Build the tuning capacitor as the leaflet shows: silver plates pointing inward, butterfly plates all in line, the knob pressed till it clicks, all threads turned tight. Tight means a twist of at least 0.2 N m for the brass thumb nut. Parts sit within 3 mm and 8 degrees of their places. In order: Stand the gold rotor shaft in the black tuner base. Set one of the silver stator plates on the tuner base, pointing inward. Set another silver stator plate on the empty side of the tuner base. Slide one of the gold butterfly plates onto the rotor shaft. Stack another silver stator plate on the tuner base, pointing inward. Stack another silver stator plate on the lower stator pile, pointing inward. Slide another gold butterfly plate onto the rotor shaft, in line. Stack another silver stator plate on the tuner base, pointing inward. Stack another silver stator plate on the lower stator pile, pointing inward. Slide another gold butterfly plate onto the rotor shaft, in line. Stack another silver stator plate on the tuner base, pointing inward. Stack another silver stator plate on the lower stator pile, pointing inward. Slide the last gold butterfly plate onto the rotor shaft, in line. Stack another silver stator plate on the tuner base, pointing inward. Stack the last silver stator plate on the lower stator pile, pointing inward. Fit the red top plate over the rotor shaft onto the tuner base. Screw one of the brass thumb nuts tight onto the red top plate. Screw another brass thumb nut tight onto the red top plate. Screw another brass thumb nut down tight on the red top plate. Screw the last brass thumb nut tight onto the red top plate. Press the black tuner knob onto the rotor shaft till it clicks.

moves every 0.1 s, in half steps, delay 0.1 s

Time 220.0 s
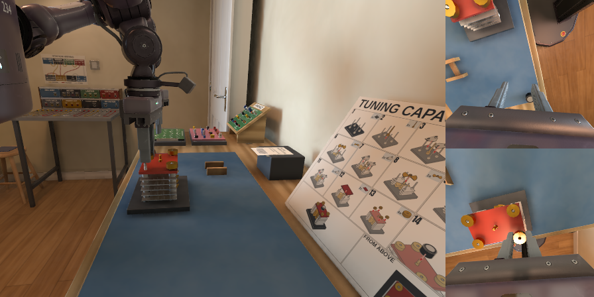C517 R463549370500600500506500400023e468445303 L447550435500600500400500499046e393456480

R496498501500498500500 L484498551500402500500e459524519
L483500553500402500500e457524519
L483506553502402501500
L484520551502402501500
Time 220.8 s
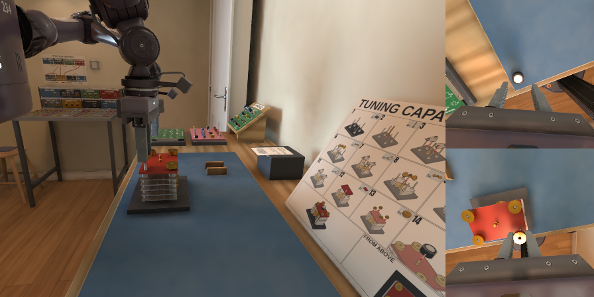C517 R463549370500600500507500400023e468445303 L441562456499600500473500404046e378469487

L497520501
hold
hold
hold
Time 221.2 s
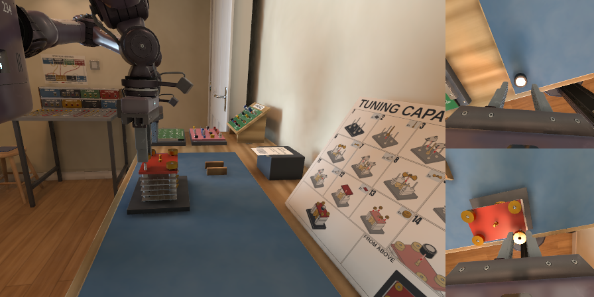C517 R463549370500600500507500400023e468445303 L441566457499600500478500402046e379471487

L499498497
hold
R499500496 L499498496
L500496494
R499498496
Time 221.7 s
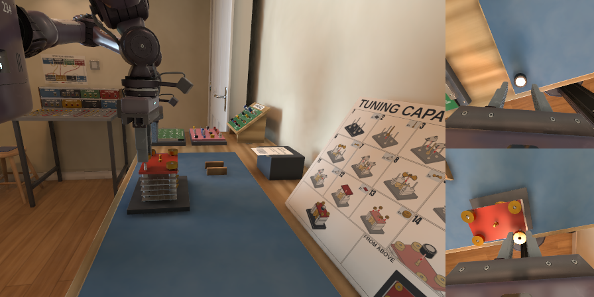C517 R463549370500600500507500400023e468445303 L441566457499600500478500402046e379471487

hold
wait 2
R499500497
R497504497
R497508497
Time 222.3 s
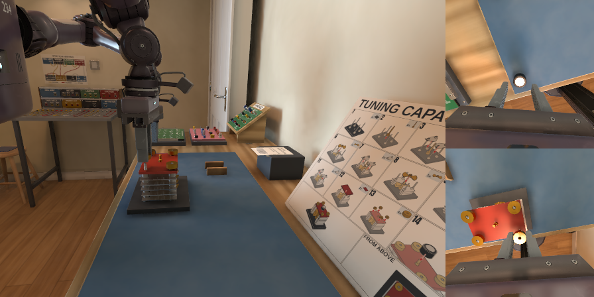C517 R463549370500600500507500400023e468445303 L441566457499600500478500402046e379471487

R499508497
R499508497
R499508497
R499508497
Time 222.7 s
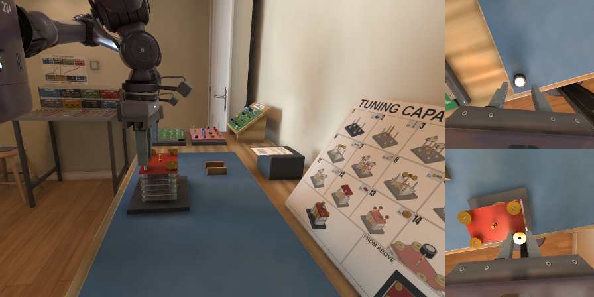C517 R463551370500600500507500400023e469447304 L441566457499600500478500402046e379471487

R499508497
R499506497
hold
hold
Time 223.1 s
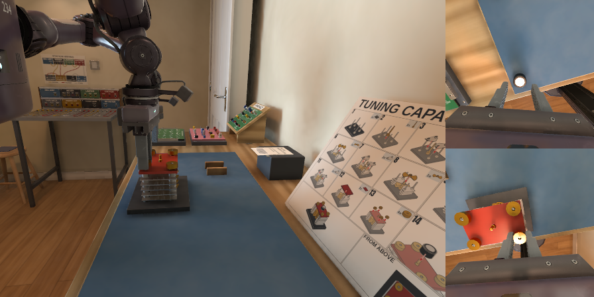C517 R463553370500600500507500400023e470447304 L441566457499600500478500402046e379471487

R499500497500550500500
R498500499500600500500
R498500499500614500500
R498500499500616500500e510522497
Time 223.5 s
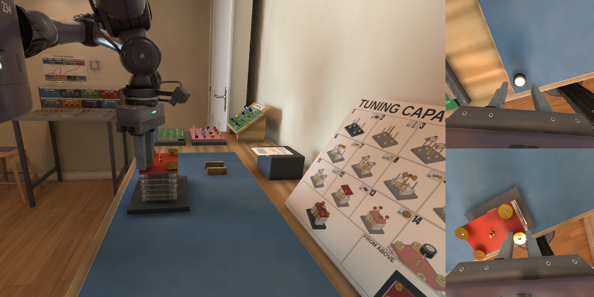C517 R463553370500600500470500405023e471450303 L441566457500600500478500402046e379471487

R498500499500616500500
R499500497500616500500
R499500497500616500500
R499500497500616500500e509520499
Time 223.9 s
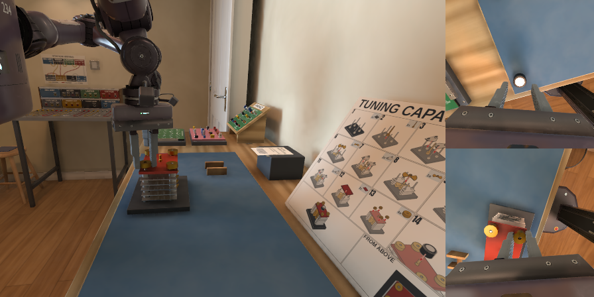C517 R463553370500600500404500473023e474457301 L441566457499600500478500402046e379471487

R499500497500616500500e503506503
R499500497500616500500e498496506
R499500497500616500500
R499500497500616500500e501504503
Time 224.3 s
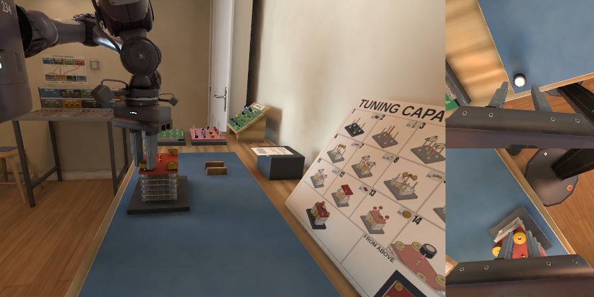C517 R463553370500600500412500548023e474457301 L441566457500600500478500402046e379471487

R499500497500616500500e498494506
R499500497500614500500
R499500497500616500500e501504503
R499500497500616500500e499496504
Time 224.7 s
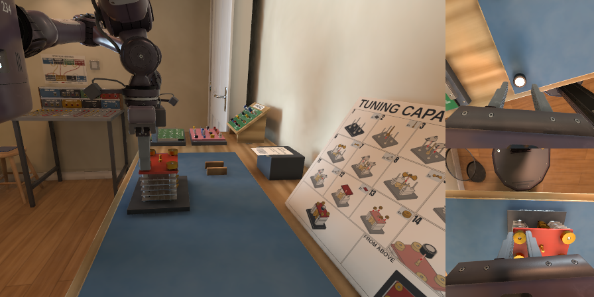C517 R463553370500600500482500598023e474458301 L441566457500600500478500402046e379471487

R499500497500616500500
R499500497500616500500e499498504
R499500497500616500500e499496504
R499500497500616500500
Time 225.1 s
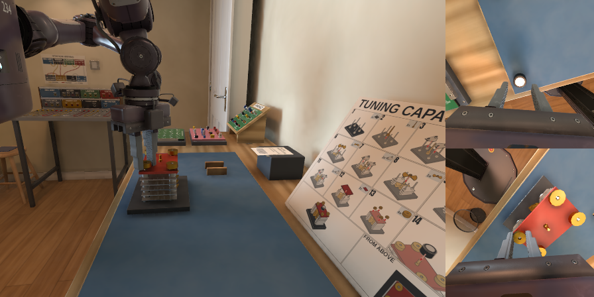C517 R463553370500600500565500576023e474457301 L441566457499600500478500402046e379471487

R499500497500616500500e501502503
R499500497500616500500e497490503
R499500497500616500500
R499500497500616500510e504510499
